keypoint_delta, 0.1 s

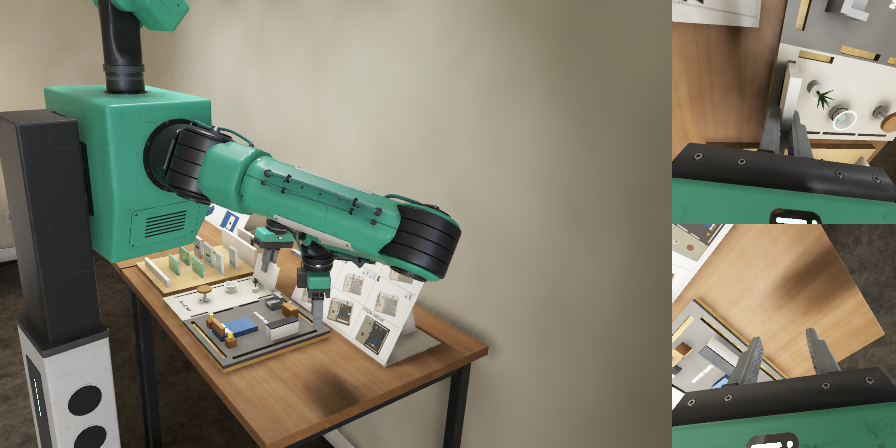R -22 603 1093, 0 100 1, 9 1 -100, 52. L -181 678 1517, -22 97 -4, -77 -20 -60, 9. Base. Camera 757, 1 33 94, 100 -3 0

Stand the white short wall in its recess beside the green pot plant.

R500500500 L502502499508501508494497497 B500500500
